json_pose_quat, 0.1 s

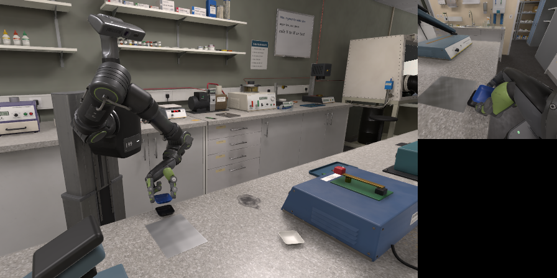R 370 -203 44, 47 -44 -76, -71 -71 -3, 32, tips 17 18 113, 17 81 113, 6 50 66, -12 47 59, -26 45 54. Camera 736 -793 406, -33 91 -26, 94 35 0
{"arm": {"position": [0.370, -0.203, 0.044], "rotation": [0.121, 0.866, -0.364, 0.323], "gripper": 0.032, "thumb": [0.017, 0.018, 0.113], "index": [0.017, 0.081, 0.113], "middle": [0.006, 0.050, 0.066], "ring": [-0.012, 0.047, 0.059], "little": [-0.026, 0.045, 0.054]}}

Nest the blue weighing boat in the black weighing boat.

{"arm": {"position": [0.373, -0.208, 0.044], "rotation": [0.123, 0.867, -0.359, 0.323], "gripper": 0.017, "thumb": [0.017, 0.021, 0.113], "index": [0.017, 0.078, 0.113]}}
